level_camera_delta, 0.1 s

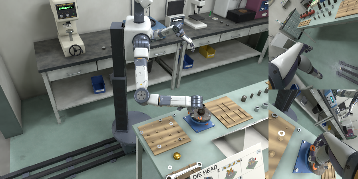R 372 1005 1029, 25 97 3, -18 1 98, 12, tips 17 28 107, 17 65 108, 7 45 63, -10 42 56, -22 41 51. L 466 891 1730, 0 100 0, -96 0 29, 96, tips 15 12 123, 21 -106 124, 4 -106 125, -13 -107 122, -28 -104 102. Base. Camera 1906, 0 61 79, 100 1 0

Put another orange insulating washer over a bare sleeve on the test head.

R526492529501486500488t500505498i501494497m500500500r500500500l500500500 L500500500500500500500 B500500500
